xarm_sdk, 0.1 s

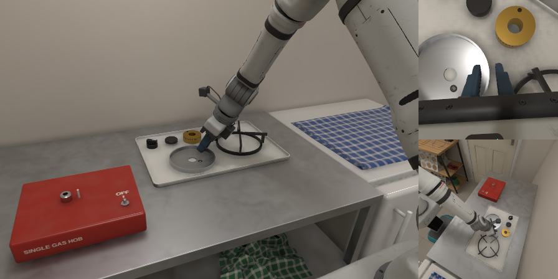R 680 92 22, 38 30 -88, 62 -79 0, 22. Camera -44 416 464, 80 -38 -47, -41 -91 3
arm.set_servo_cartesian([680.3, 92.2, 22.4, 179.8, -28.9, 38.3])
arm.set_gripper_position(171)

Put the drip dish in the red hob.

arm.set_servo_cartesian([679.6, 91.6, 23.0, 179.8, -29.4, 38.8])
arm.set_gripper_position(1)
